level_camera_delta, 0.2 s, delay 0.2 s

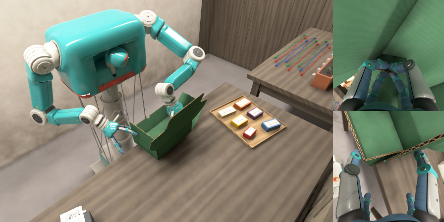R -204 836 712, 74 65 -15, -20 0 -98, 126, tips 0 -73 123, 72 0 124, 0 73 123, -73 0 123. L 67 833 830, 40 91 -7, -74 28 -61, 2, tips 0 8 117, 10 0 119, 0 -7 118, -7 0 118. Base. Camera 1676, -1 67 74, 100 2 0

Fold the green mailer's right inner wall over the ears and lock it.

R517493492495495498499t500501500i502500500m500499500r501500500 L500516505501500502498t500479482i465500465m500532468r532500467 B500500500
